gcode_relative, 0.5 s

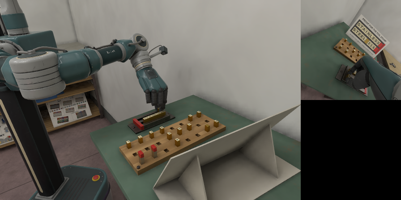R 604 -85 37, 0 -1 -100, 68 -73 1, 1, tips 15 34 125, 16 57 126, 7 45 67, -10 41 59, -22 40 54. Camera 738 -672 353, -24 87 -43, 97 23 -9

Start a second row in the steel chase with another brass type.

G91 G1 X-0.8 Y1.3 Z5.7 A0.0 B0.0 C0.0 S9.5
M100 (thumb) 0.6 -4.7 0.2
M100 (index) -1.1 9.9 -0.8
M100 (middle) 0.0 0.1 2.2
M100 (ring) 0.2 -0.2 2.4
M100 (little) -0.4 0.0 1.9
